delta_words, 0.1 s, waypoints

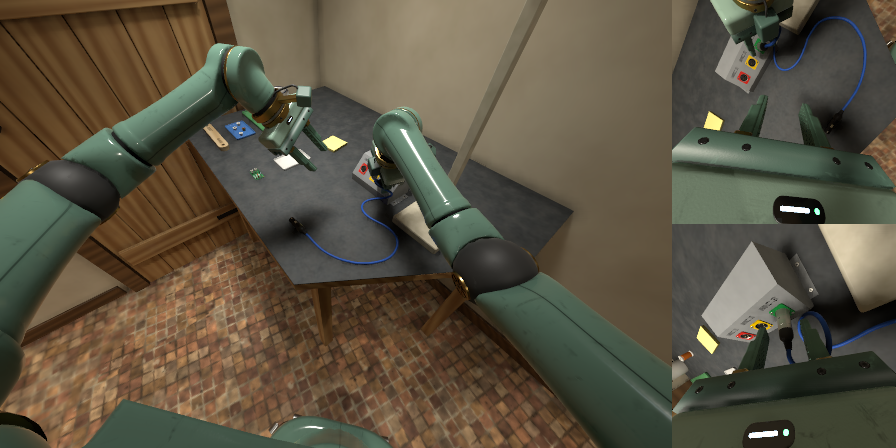R 126 414 510, 5 91 42, 26 39 -88, 45. L -45 305 462, 55 82 14, -44 43 -79, 45. Camera 1269, 0 76 65, 100 0 0

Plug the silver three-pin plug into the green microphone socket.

R left 1 up 13 near 6 tipaway 0 open 1 L near 1 tipaway 0
